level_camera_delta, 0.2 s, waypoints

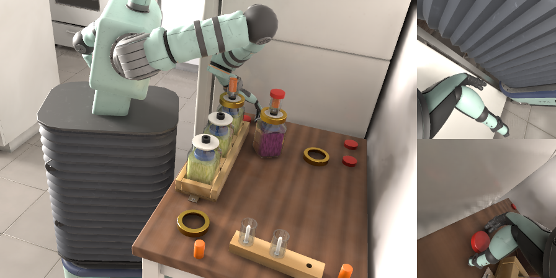R 176 687 1193, 0 100 0, 100 0 -5, 63, tips 12 1 105, 17 77 105, 3 77 105. L -207 1008 1489, 0 100 0, -68 0 73, 81, tips 13 10 103, 18 -89 104, 3 -89 105. Base. Camera 1521, 4 55 84, 100 -8 0

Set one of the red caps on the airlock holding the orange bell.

R500500500500500500491t500504500i500495500m500495500 L500500500500500500500 B500500500
